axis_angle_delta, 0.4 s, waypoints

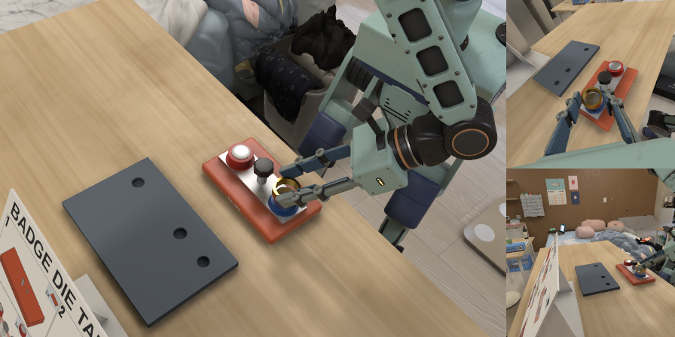R 414 -1 90, 42 -63 -65, -83 -55 0, 45. Camera 863 232 751, -51 -36 -78, -65 75 8

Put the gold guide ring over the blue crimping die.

position: 0.1 0.1 -1.0; gripper: 3.6
